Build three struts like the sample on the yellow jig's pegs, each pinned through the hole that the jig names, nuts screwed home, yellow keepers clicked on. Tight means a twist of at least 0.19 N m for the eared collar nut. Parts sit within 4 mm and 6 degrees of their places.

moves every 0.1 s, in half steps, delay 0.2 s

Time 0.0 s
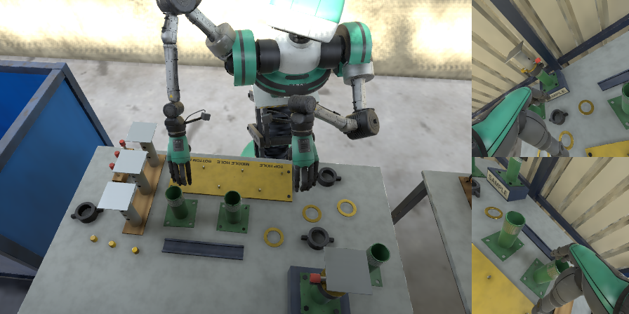C555 R456718393500600499511499401096t515488623i521606624m504606625r487607622l472604602e456606471 L546696375500600500489500599096t515512623i521394624m504394625r487393622l472396602e610694423

hold
E510496
E535486
E568473
E594463
E601460
E586466
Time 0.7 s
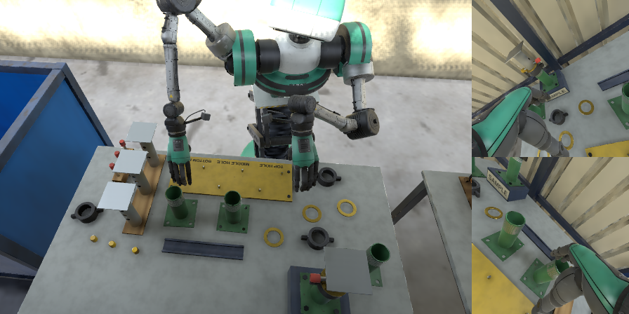C555 R456718393500600499511499401096t515488623i521606624m504606625r487607622l472604602e456606471 L546696375500600500489500599096t515512623i521394624m504394625r487393622l472396602e610694423

hold
hold
hold
hold
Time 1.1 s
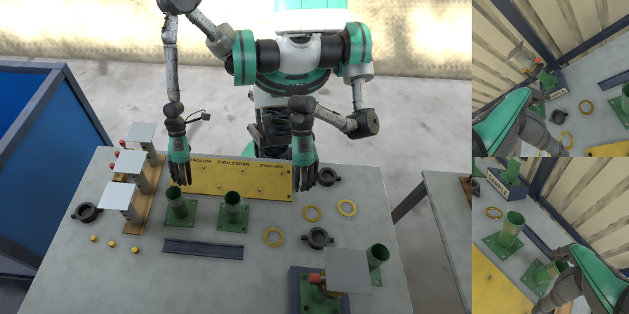C555 R455718393500600499511499401096t515488623i521606624m504606625r487607622l472604602e456606471 L546696375500600500489500599096t515512623i521394624m504394625r487393622l472396602e610694423

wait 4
Rr500497501
Ri501500500m501500500r500476499l501488505
Ri502500500m502500500r501442481l505457504
Rr502439455l507437481
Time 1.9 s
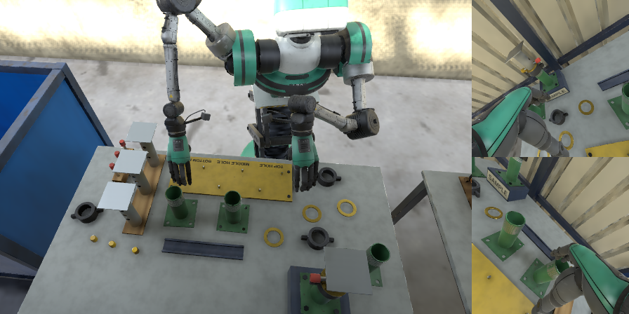C555 R456718393500600499511499401096t515488623i521606624m504606625r487605622l472604602e456606471 L546696375500600500489500599096t515512623i521394624m504394625r487393622l472396602e610694423

Rr502460450l505449457
Ri501500500r502488466l503476457
hold
Rl501501491
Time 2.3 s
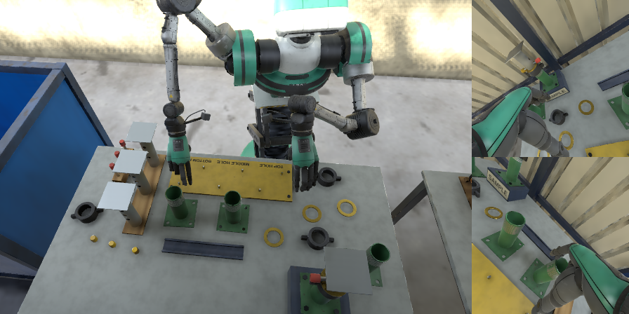C555 R455718393500600499511499401096t515488623i523606624m506606625r489540576l478538577e456606471 L546696375500600500489500599096t515512623i521394624m504394625r487393622l472396602e610694423

R500498498500500498500t500503501i500493501m500496500r500500495l500501495 L506498501
R502498496501498492500t500509501i500492501m500491500e499502494 L524494501495500506500e534498500
R503500492506494487500t500511501i500493501m500489500e496506485 L548490501493502509500e570496502
R505504489511492477500t500506500i500495500m500495500e493510469 L580484505488502515500e607496512
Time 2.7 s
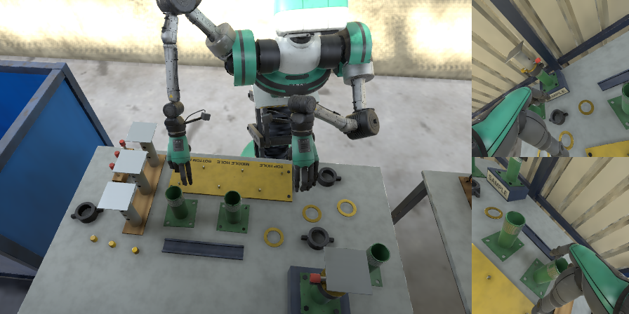C555 R456718393501600499511499401096t515489623i524601625m506604625r490540568l479539560e456606471 L546696375500600500489500599096t515512623i521394624m504394625r487393622l472396602e613694423

R510504483514490469500t500502500i500499500e489516458 L604478508486502517500e619508530
R513504477514490463500t500511501i500493500m500494500r500501499l501500499e478526459 L618476509484500516500e617520548
R515504474512490461500t500502500i500501500m501500500r500501500l501500500e466540466 L619476512484500514500e608524559
R515506472512492461500t500510501i500496501m500495500r500501499l500500499e459550469 L617476511485500512500
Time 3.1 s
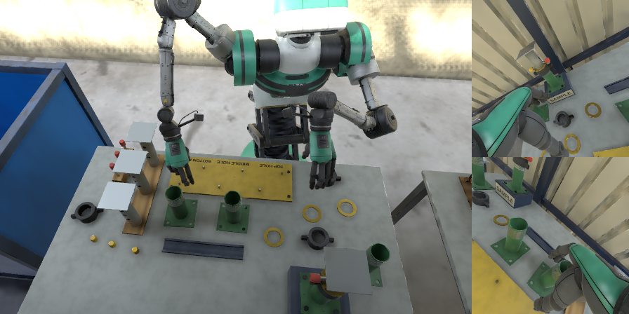C555 R458718390518598507517504402084t515498624i523595626m506597625r490540566l478539559e454610464 L563692375490599491490508599096t515512623i521394624m504394625r487393622l472396602e635696429

R518506470510494461500t500496500i500502500m500501500r500500501l500500501e461552467 L617476513485502508500
R520506466508496461500t500496500 L617476513485500506500
R524508463506496460500 L617476513485500504500
R529510459503498458500 L617476515486500500500
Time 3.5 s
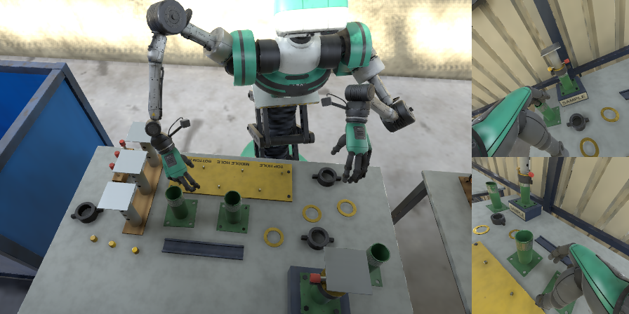C555 R462719384543589517524506403075t515504625i524593626m506593625r490540566l479539559e446620457 L586688377482596480490518598096t515512623i521394624m504394625r487393622l472396602e655699443

R536512452500502462500 L617474515486500498500
R549512439499502476500 L615474517486500496500e556496593
R560512432497502490500 L615476519487500494500e544498594
R555508440 L617478517487498492500e534498590
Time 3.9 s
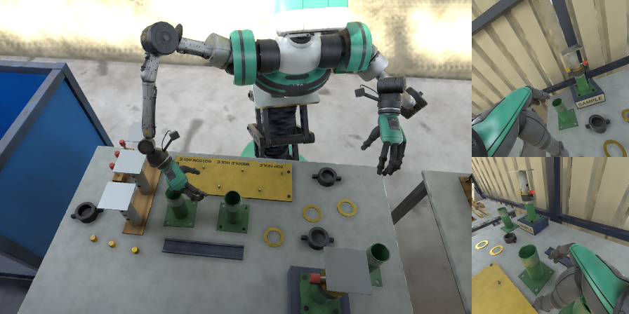C555 R469721376565574519527502404080t515499625i524594626m506594625r490540566l479539560e440633450 L610682380481593470489528595096t515512623i521394624m504394625r487393622l472396602e669698462

R539506460 L617476519487498488500e525498585
R518502480 L612474521487500486500e512508572
L610474523488500483500
R500500498 L608476522488500481500
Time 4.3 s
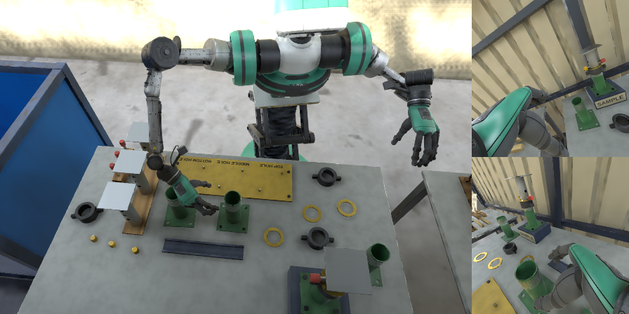C555 R479723365567572519527501404080t515499625i524594626m506594625r490540566l479539560e442637443 L633678383486591461491538592096t515512623i521394624m504394625r487393622l472396602e674699479

L600478519488500481500
L579484515492500485500
L551488512495500487500
L523494507
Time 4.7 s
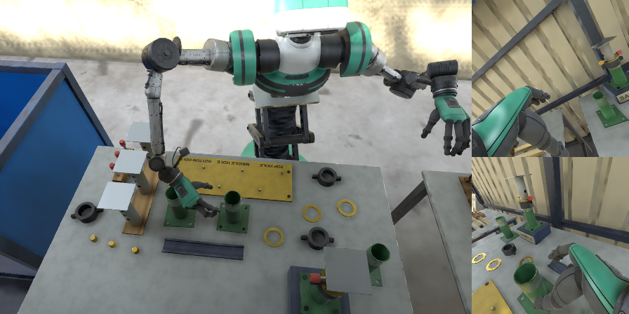C555 R479723365566573518526500403080t515499625i524594626m506594625r490540566l479539560e442637443 L655673387497588453497547588096t515512623i521394624m504394625r487393622l472396602e673703487

L508496503
L502500500500500500500
hold
L500500500
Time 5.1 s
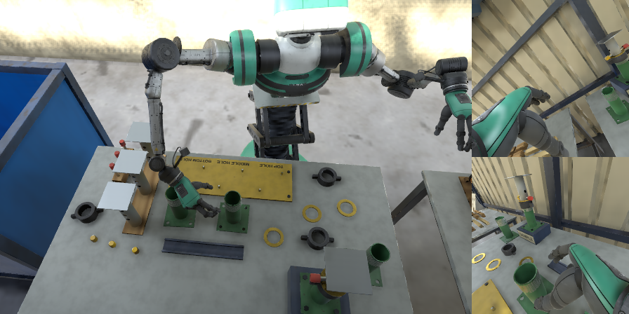C555 R479723365566573518526500403080t515499625i524594626m506594625r490540566l479539560e442637443 L659672388501588452499548588096t515512623i521394624m504394625r487393622l472396602e672704487

hold
hold
R506508501
R512520501
R522540504
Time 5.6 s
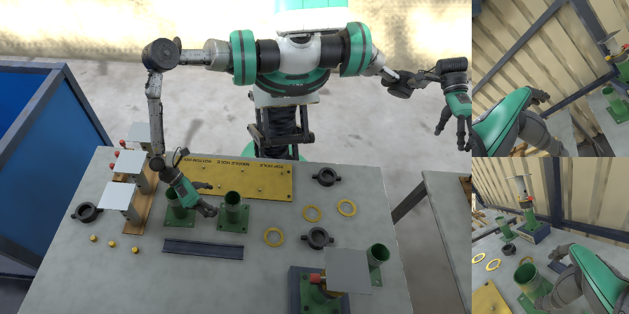C555 R479723365566573518526500403080t515499625i524594626m506594625r490540566l479539560e442637443 L659672388500588452499548588096t515512623i521394624m504394625r487393622l472396602e672704487

R532554506
R537558508
R535550508
R535542508
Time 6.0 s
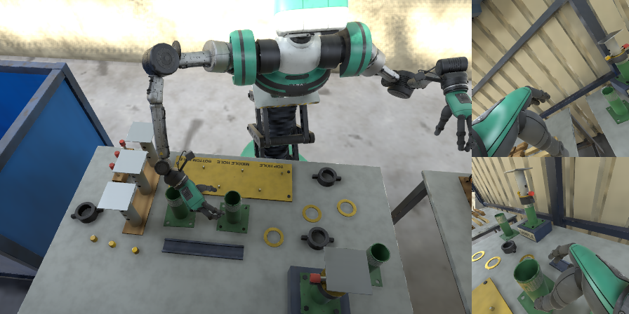C555 R485732365566573518526500404080t515499625i524594626m506594625r490540566l479539560e441643440 L659672388500588452499548588096t515512623i521394624m504394625r487393622l472396602e672704487

R535538510
R533534510
R525528507
R518518504
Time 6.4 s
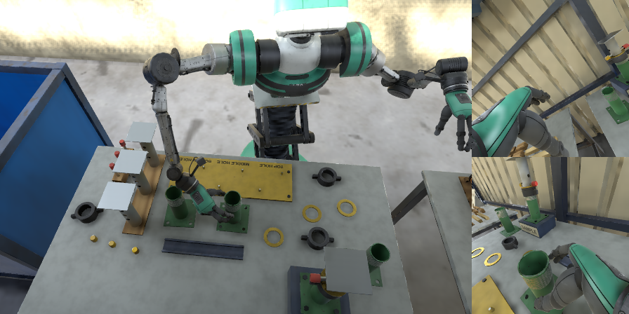C555 R492740367566573518526500404080t515499625i524594626m506594625r490540566l479539560e441648438 L659672388500588452499548588096t515512623i521394624m504394625r487393622l472396602e672704487

hold
hold
Rt500499500m500499500
Rt500503500i500496500m500495500
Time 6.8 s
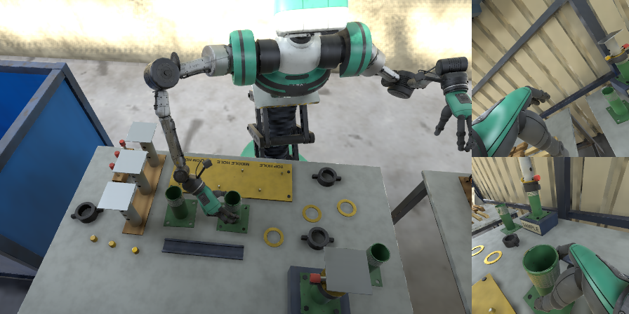C555 R495744368566573518526500403080t515499625i524594626m506594625r490540566l479539560e441650438 L659672388500588452499548588096t515512623i521394624m504394625r487393622l472396602e672704487

hold
Ri500496500m500495500
Rt500503500i500496500m500495500
Ri500496500m500495500
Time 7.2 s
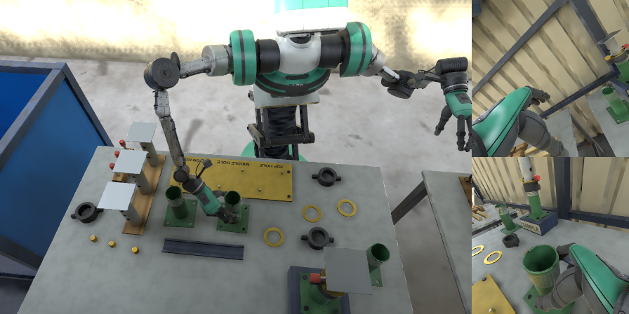C555 R495744368566573518526500403073t515502625i523591626m506589625r490540566l479539560e441650438 L659672388500588452499548588096t515512623i521394624m504394625r487393622l472396602e672704487

Rt500503500i500496500m500495500
Ri500496500m500495500
Rt500503500i500496500m500495500
Ri500496500m500495500
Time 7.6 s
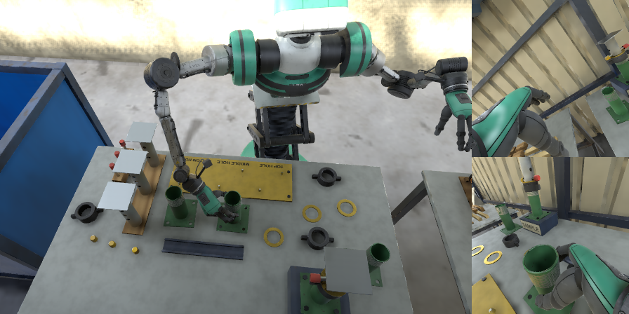C555 R495744368566573518526500403065t515505625i523586626m506583625r490540566l479539560e441650438 L659672388500588452499548588096t515512623i521394624m504394625r487393622l472396602e672704487

Rt500503500i500496500m501500500
Rt500503500i500495500
Ri500499500m500501500
Rt500503500i500501500
Rt500503500
Rt500504500
hold
Rt500502500i500499500m500498500
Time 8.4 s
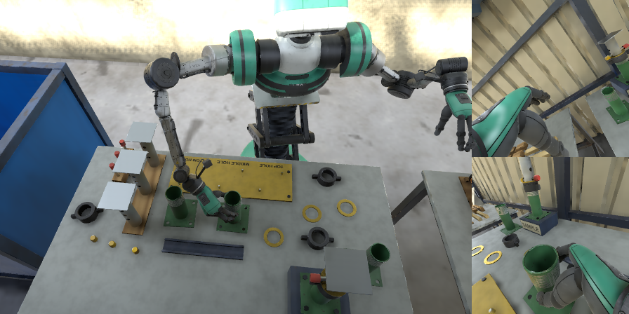C555 R495744368566573518526500403057t515511625i524583626m506582626r490540566l479539560e441650438 L659672388500588452499548588096t515512623i521394624m504394625r487393622l472396602e672704487

Rt501517498i499491499m500490498r500500498l500500498
Rt502532493i499483498m500483496r500500497
Rt503539489i499480496m500480494l501500497
Ri499481497r500500497
Rt504540488i498478496m499478494r500500497l501501498
Rr500500497l500500498
Rr500500497l500500498
Rr500500497l500500498
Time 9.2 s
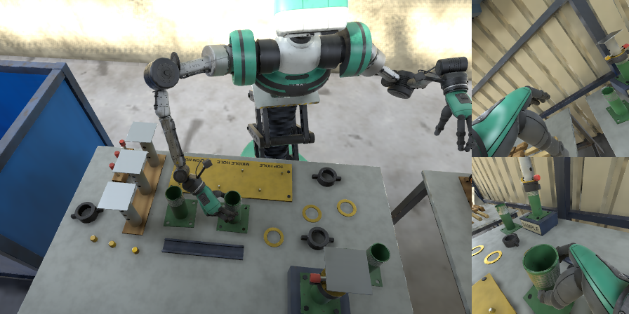C555 R495744368566573518526500404052t515513624i524581625m506580625r490540561l479540555e441650438 L659672388500588452499548588096t515512623i521394624m504394625r487393622l472396602e672704487

R500494500
R500480500r500501497l500501498
R500464502
R501440508
R500420522t508540488r499501499l500501498
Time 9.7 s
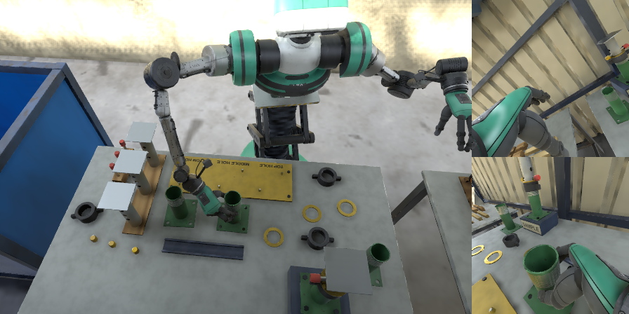C555 R494743368566573518526501403052t513513624i523581625m505580625r490541558l479540553e441648439 L659672388500588452499548588096t515512623i521394624m504394625r487393622l472396602e672704487

R497412546
R496420572500498500500
R497440594500496502500r500501499
R496462604
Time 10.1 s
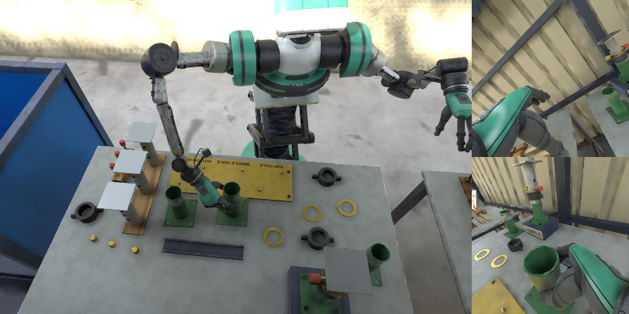C555 R494729374566573517526500403052t513513624i523580625m505580625r490542557l478542551e439636449 L659672388500588452499548588096t515512623i521394624m504394625r487393622l472396602e672704487

R496488608
R494510606500498500500
R497528600500498502500
R496534588
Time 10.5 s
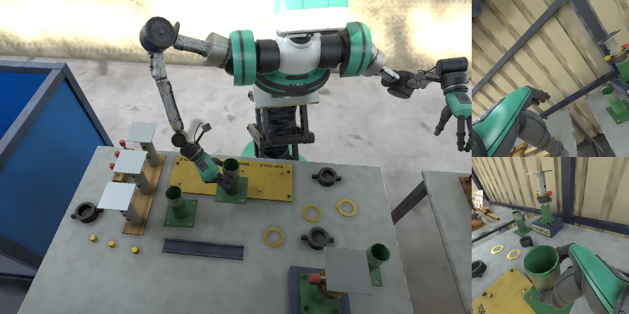C555 R493724394565574518526500404052t514513625i523580625m505580625r490542556l478542551e438629465 L659672388500588452499548588096t515512623i521394624m504394625r487393622l472396602e672704487

R497530564
R497520540502498500500
R500508520t507541488r500501500
hold
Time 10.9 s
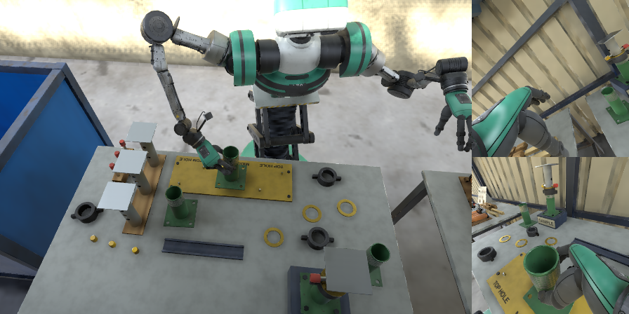C555 R492731410564575518527500404052t514513625i523580625m505580625r490542556l478542551e436630471 L659672388500588452499548588096t515512623i521394624m504394625r487393622l472396602e672704487

R500494502
hold
hold
hold
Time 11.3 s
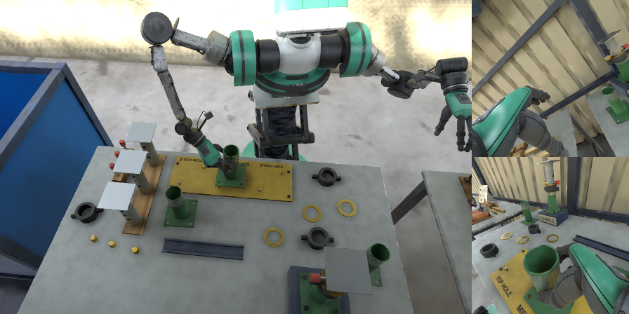C555 R492733411564575519527501404052t514513625i523580625m505580625r490543556l478542551e436631470 L659672388500588452499548588096t515512623i521394624m504394625r487393622l472396602e672704487

hold
hold
hold
R500492502
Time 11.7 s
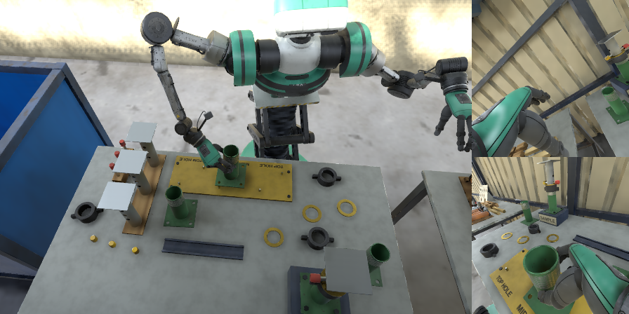C555 R492733411564575519527501404052t514513625i523580625m505580625r490543556l478542551e436631470 L659672388500588452499548588096t515512623i521394624m504394625r487393622l472396602e672704487

hold
hold
R498498500
R496504498500500498500
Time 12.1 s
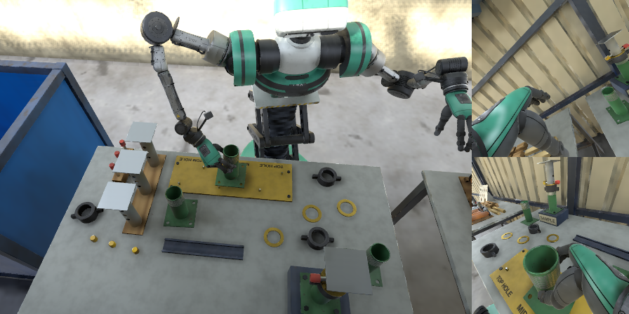C555 R492733412564575519527501404052t514513625i523580625m505580625r490543556l478542551e436630471 L659672388500588452499548588096t515512623i521394624m504394625r487393622l472396602e672704487

R494510495500498496500
R493510495
R494510495502500498500
R496510498
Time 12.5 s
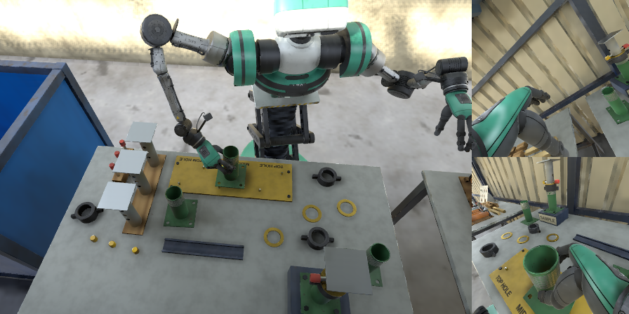C555 R492735411565574519528501404052t514513625i523580625m505580625r490543556l478542551e435634469 L659672388500588452499548588096t515512623i521394624m504394625r487393622l472396602e672704487

R498512500500500498500
R498514500
R498514500
R500512502
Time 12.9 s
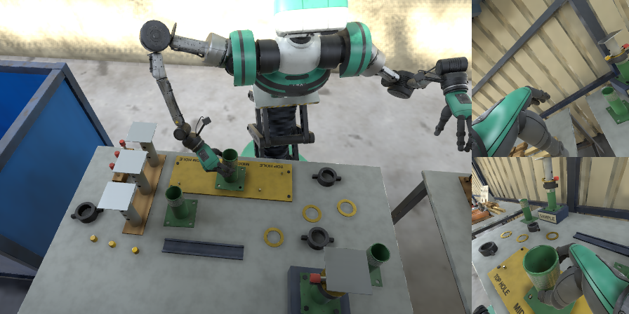C555 R491739410565573520528501404052t514513625i523580625m505580625r490543556l478542551e433637468 L659672388500588452499548588096t515512623i521394624m504394625r487393622l472396602e672704487

R500506502
hold
hold
hold
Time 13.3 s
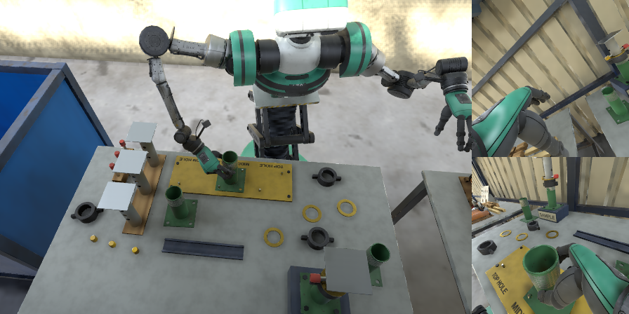C555 R491741410566573520528501404052t515513625i523580625m505580625r490543556l478542551e432640467 L659672388500588452499548588096t515512623i521394624m504394625r487393622l472396602e672704487

R502504502t505532493i498484498m500484496
Rt502511499i499494500m500494499
Rt499500500i500501500m500501500
Rt499499500i500501500m500501500
